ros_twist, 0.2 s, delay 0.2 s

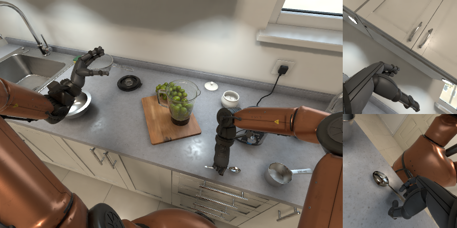R 390 -75 13, 12 0 -99, -99 -4 -12, 15, tips 14 19 91, 15 57 91, 5 36 62, -8 34 55. L 463 383 351, 57 -81 13, -74 -58 -34, 81, tips 13 10 103, 18 -89 104, 3 -89 105, -11 -90 102. Camera 55 23 659, 63 19 -76, 29 -96 0

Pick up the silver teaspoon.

right_twist: {linear: {x: -0.025, y: 0.015, z: -0.007}, angular: {x: -0.02, y: 0.05, z: 0.22}}
right_gripper: {position: 0.007}
right_thumb: {thumb_x: 0.003, thumb_y: 0.027, thumb_z: -0.008}
right_index: {index_x: 0.002, index_y: -0.014, index_z: -0.001}
right_middle: {middle_x: 0.003, middle_y: 0.000, middle_z: -0.001}
right_ring: {ring_x: -0.003, ring_y: -0.001, ring_z: -0.004}
left_twist: {linear: {x: 0.000, y: 0.000, z: 0.000}, angular: {x: 0.00, y: 0.00, z: 0.00}}
left_gripper: {position: 0.081}
left_thumb: {thumb_x: 0.000, thumb_y: 0.000, thumb_z: 0.000}
left_index: {index_x: 0.000, index_y: 0.000, index_z: 0.000}
left_middle: {middle_x: 0.000, middle_y: 0.000, middle_z: 0.000}
left_ring: {ring_x: 0.000, ring_y: 0.000, ring_z: 0.000}
